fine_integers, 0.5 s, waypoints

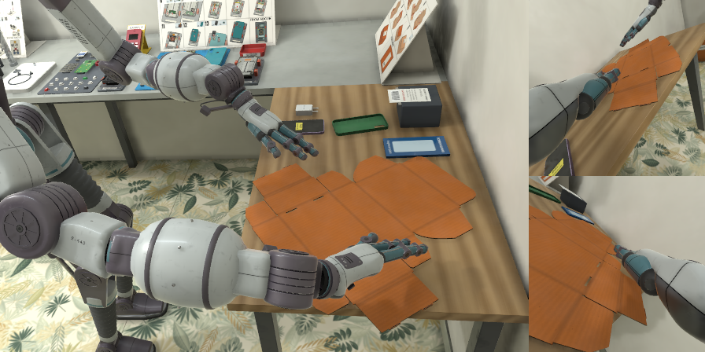R 830 -402 762, 25 16 -96, 81 50 29, 33, tips 72 128 92, 37 174 124, 6 190 126. L 627 40 769, 20 -14 -97, -80 55 -25, 35, tips 74 -128 92, 37 -177 119, 6 -190 126. Base. Camera 748 -985 1531, -12 77 -62, 99 6 -11
83001,-40178,76154,14480,26000,3882,3347,7247,12797,9203,3712,17414,12380,623,18954,12581,62675,3983,76862,-14045,26625,-3362,3550,7375,-12761,9185,3728,-17744,11929,603,-18957,12587,0,0,0

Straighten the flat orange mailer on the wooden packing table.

82980,-40197,73234,14491,25969,3821,3401,7224,12801,9210,3739,17648,12084,606,18901,12614,62713,3982,73945,-14039,26595,-3379,3484,7385,-12796,9186,3751,-17670,11965,586,-18996,12529,7,1,-2
